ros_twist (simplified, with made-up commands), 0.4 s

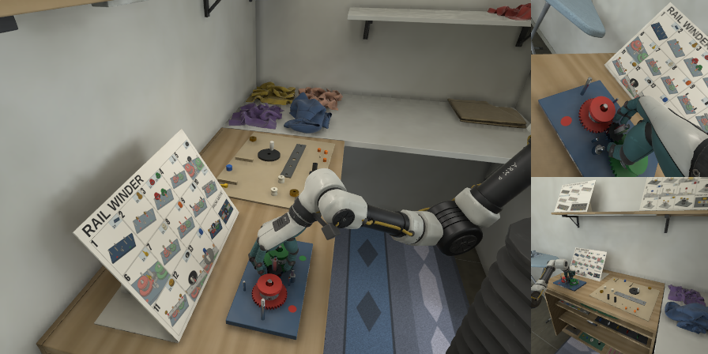R 560 -282 49, 1 3 -100, 100 -4 1, 41, tips 15 19 124, 24 75 125, 6 75 125, -10 42 59, -22 41 53. Base. Camera 695 239 642, -18 -82 -54, -98 21 0

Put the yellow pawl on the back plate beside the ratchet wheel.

twist: {linear: {x: -0.001, y: 0.000, z: 0.007}, angular: {x: 0.00, y: 0.00, z: 0.00}}
gripper: {position: 0.042}
thumb: {thumb_x: 0.000, thumb_y: 0.000, thumb_z: 0.000}
index: {index_x: 0.000, index_y: 0.000, index_z: 0.000}
middle: {middle_x: 0.000, middle_y: 0.000, middle_z: 0.000}
ring: {ring_x: 0.000, ring_y: -0.003, ring_z: 0.013}
little: {little_x: 0.002, little_y: -0.005, little_z: 0.008}
cmd_vel: {linear: {x: 0.000, y: 0.000}, angular: {z: 0.000}}
